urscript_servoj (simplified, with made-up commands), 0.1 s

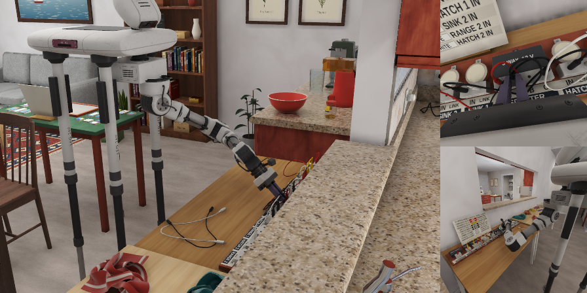R joints -67 61 101 115 -22 -65 -56, 811 14 786, 72 -1 -69, -2 -100 0, 11. Torso joints 640. Base. Camera 1321 -1523 1564, -43 84 -33, 89 45 -1
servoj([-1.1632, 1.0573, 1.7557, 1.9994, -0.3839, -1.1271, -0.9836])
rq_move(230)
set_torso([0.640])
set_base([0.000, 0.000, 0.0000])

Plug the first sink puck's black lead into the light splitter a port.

servoj([-1.1547, 1.0497, 1.7639, 1.9736, -0.3891, -1.1216, -0.9789])
rq_move(255)
set_base([0.000, 0.000, 0.0001])
